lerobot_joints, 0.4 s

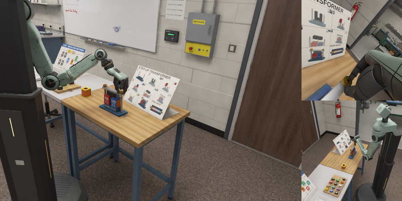R joints 74 9 115 -21 -91 27, 161 -522 1054, -2 -4 -100, -32 -95 4, 8, tips 20 37 148, 22 73 150, 8 54 76, -14 52 68. Torso joints 796. Base. Camera -1127 -687 1569, 92 -2 -40, 1 -100 7
{"j1.pos": 74.3, "j2.pos": 9.5, "j3.pos": 115.2, "j4.pos": -21.5, "j5.pos": -90.7, "j6.pos": 27.0, "grip.pos": 7, "thumb_x.pos": 19.7, "thumb_y.pos": 36.6, "thumb_z.pos": 148.5, "index_x.pos": 21.6, "index_y.pos": 73.4, "index_z.pos": 150.0, "middle_x.pos": 8.2, "middle_y.pos": 53.8, "middle_z.pos": 76.0, "ring_x.pos": -13.5, "ring_y.pos": 52.1, "ring_z.pos": 67.6, "t1.pos": 795.8, "forward.pos": 0.0, "left.pos": 0.0, "turn_left.pos": 0.0}

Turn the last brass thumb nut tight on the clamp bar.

{"j1.pos": 74.1, "j2.pos": 9.6, "j3.pos": 114.9, "j4.pos": -21.3, "j5.pos": -90.6, "j6.pos": 27.4, "grip.pos": 9, "thumb_x.pos": 19.2, "thumb_y.pos": 34.5, "thumb_z.pos": 148.4, "index_x.pos": 21.1, "index_y.pos": 75.2, "index_z.pos": 150.2, "middle_x.pos": 8.1, "middle_y.pos": 53.1, "middle_z.pos": 76.7, "ring_x.pos": -13.5, "ring_y.pos": 51.4, "ring_z.pos": 67.9, "t1.pos": 795.8, "forward.pos": 0.1, "left.pos": 0.0, "turn_left.pos": 0.0}
